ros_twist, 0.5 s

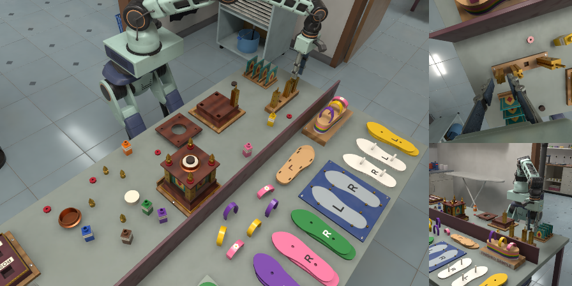R 545 432 911, -1 0 -100, 0 -100 0, 38. Base. Camera 1030 -713 1746, -41 52 -75, 73 68 6

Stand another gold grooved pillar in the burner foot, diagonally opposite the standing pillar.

twist: {linear: {x: -0.001, y: 0.000, z: -0.058}, angular: {x: 0.00, y: 0.00, z: 0.00}}
gripper: {position: 0.038}
cmd_vel: {linear: {x: 0.000, y: 0.000}, angular: {z: 0.000}}
